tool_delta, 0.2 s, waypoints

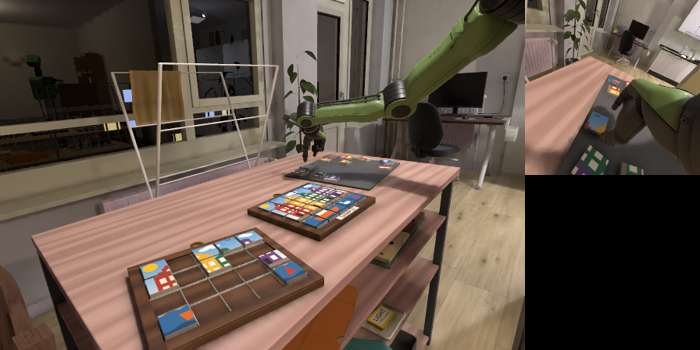R 177 270 1139, -12 97 23, 65 -10 75, 34, tips 15 13 124, 15 80 126, 6 44 74, -10 40 66. Base. Camera 335, -1 29 96, 100 5 0

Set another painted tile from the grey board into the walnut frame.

R509504511503497502501t500501500i500500500m500500500r500500500 B500500500
